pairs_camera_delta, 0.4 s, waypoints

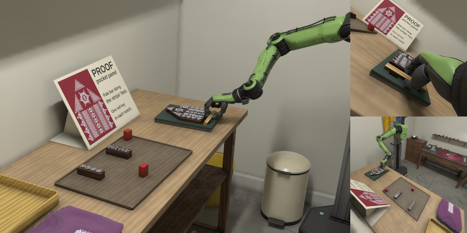R 165 -3 2140, -39 81 44, -86 -48 13, 15, tips 14 36 122, 24 66 126, 6 66 125, -10 43 56. Base. Camera 854, 3 -92 -39

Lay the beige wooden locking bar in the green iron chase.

position x=-1 y=-11 z=-1 rotation rx=+0.3 ry=-0.5 rz=+1.4 grip=+11 thumb thumb_x=+1 thumb_y=-12 thumb_z=+2 index index_x=+0 index_y=+0 index_z=+0 middle middle_x=+0 middle_y=-1 middle_z=+0 ring ring_x=+0 ring_y=+0 ring_z=+0
